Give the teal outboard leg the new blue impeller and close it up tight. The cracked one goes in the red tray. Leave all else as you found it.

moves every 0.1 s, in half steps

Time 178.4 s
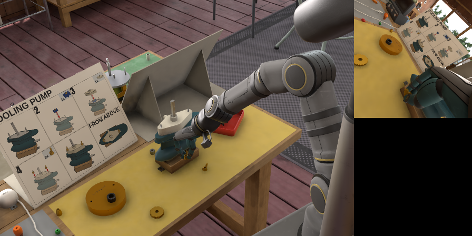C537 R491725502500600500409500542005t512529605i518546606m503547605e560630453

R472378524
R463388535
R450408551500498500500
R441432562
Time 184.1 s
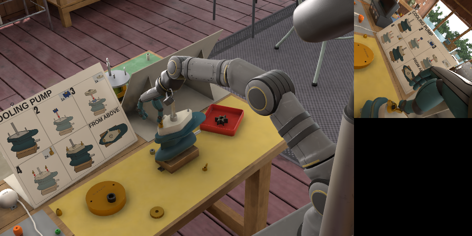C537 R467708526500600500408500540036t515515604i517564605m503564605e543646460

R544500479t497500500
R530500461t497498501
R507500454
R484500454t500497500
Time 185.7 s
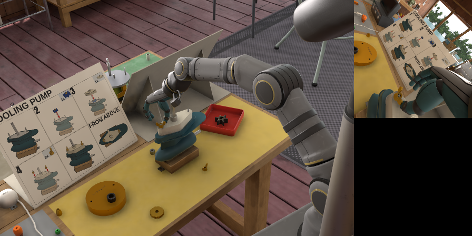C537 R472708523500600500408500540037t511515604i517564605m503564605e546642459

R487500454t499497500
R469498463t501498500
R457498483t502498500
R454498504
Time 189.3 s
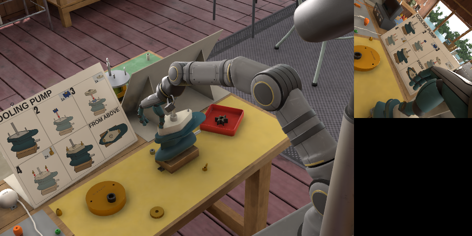C537 R467709518500600500408500540040t513512604i517564605m503564605e545640456

R490498506
R489498508
R489500513
R490500515t500505500
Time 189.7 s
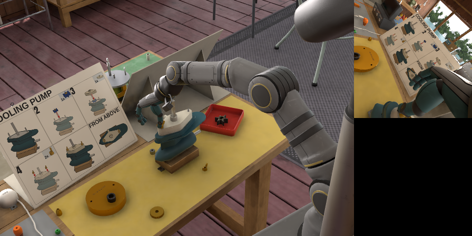C537 R466709519500600500408500540043t514509605i517564605m503564605e544642457

R492500516t500507500
R495500520t499509500
R497500521t497511500
R498500521t496512499
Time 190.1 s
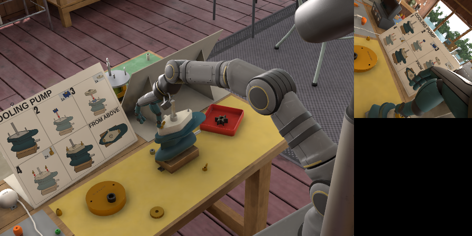C537 R465708521500600499408500540046t518506605i517564605m503564605e542644458

R500500522t494514499
R504500524t492516498
R506500525t490518498
R508500529t489519498
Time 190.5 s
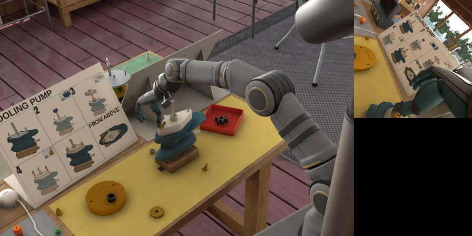C537 R465708522500600499408500540046t521506605i517564605m503564605e542646459

R510500529t486520497
R512500530t485521497
R498502504500500500500t484522497
R497502501t482522496
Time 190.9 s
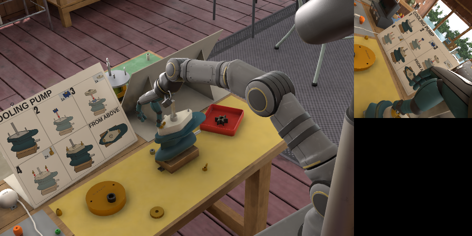C537 R465709523500600499409500541044t523508605i517564605m503564605e542646460

Rt480523496
Rt480524494
Rt480524494
Rt481524493
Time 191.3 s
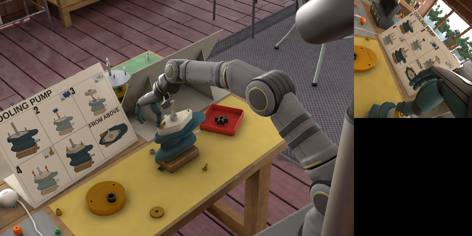C537 R465709521500600498409501541042t517510605i517564605m503564605e542645459

Rt482524493
R501500516t482525493
R501500512t482525492
R502496505t482525492
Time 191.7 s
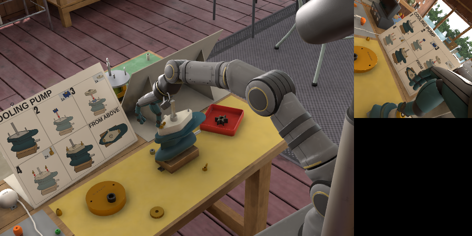C537 R465709520500600498409501541041t514511604i517564605m503564605e542645459

R503492499t483526492
R502484496
R502472496
R505462494t494513498i500499500m500499500
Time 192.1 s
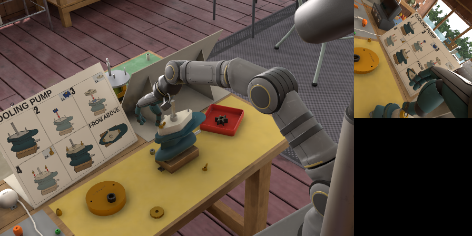C537 R465707518500600498409501541034t507518603i517564605m503564605e543642457

R515454492t497510498
R533458483500500500500t503502501i500498500m500498500
R553466464500502500500t506493502
R576480450500506500500t507493502i500497500m500498500
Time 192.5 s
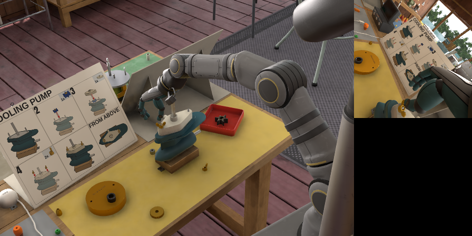C537 R470701515500600499409500541028t509522604i517562605m503562605e547636453

R597500447500508500500t505495501
R611524452498508499500t503498501m500498500
R615546465498508499500
R613568479498508499500t501502500i500499500
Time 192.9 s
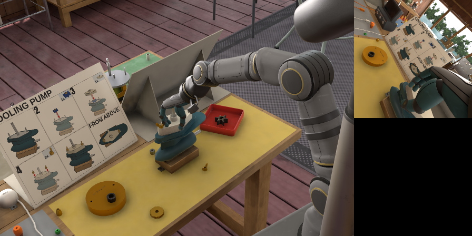C537 R486704508499600499411500545030t512518605i517560605m503560605e557627446

R601588494499510497500t500501500m500499500
R588604507499510497500t500503500i500498500
R576618517499510497500t500501500i500499500m500499500
R565620521498508499500
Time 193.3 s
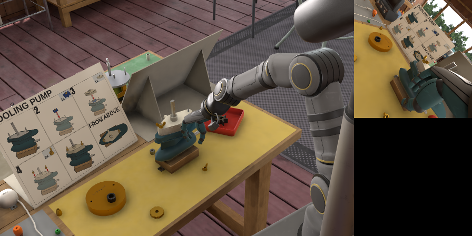C537 R500720509500600499413501550026t513521605i517559605m503559605e563627448

R556614523500508500500t500499500
R544596519500506500500
R533572514500506500500
R521546508
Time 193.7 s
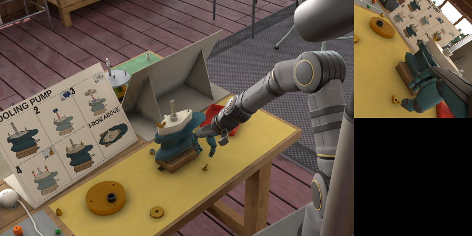C537 R507735512500600499415501553027t513520605i517559605m503559605e568633459

R511524505
R505510503
hold
hold
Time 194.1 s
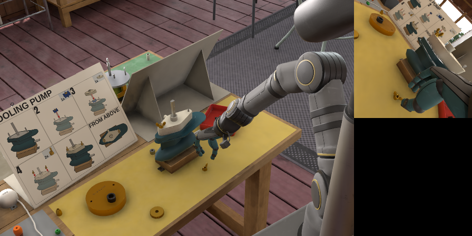C537 R507737512500600499415501553027t513520605i517559605m503559605e569635461

hold
R497508501t500501500
R497516501500502500500t500505499i500497499m500498499
R495532502502504501500t500502500i500498500m500498500
R494544504502506501500t500503500m500499500
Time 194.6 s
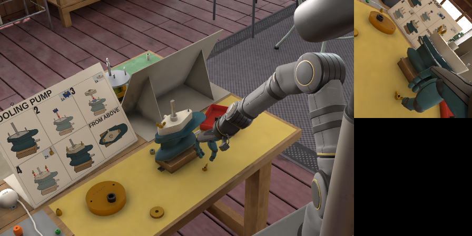C537 R507740512500600499416501554023t513522604i517557605m503558605e569636462

R493554505502508501500t501506499i500496500m500498500
R493556505t500501500i500499500m501500500
R494550504500506500500t500498500m500499500
R496538503i500502500
